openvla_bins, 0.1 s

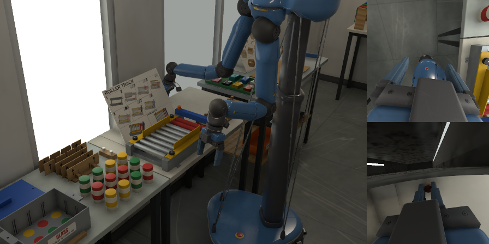R -119 -137 2503, -25 78 58, 53 -39 75, 18. L 105 148 1721, -15 92 37, -63 -37 68, 94. Base. Camera 1081, 2 -88 -47

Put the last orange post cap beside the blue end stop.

133 116 114 126 122 125 0 128 128 128 128 128 128 255 128 128 128
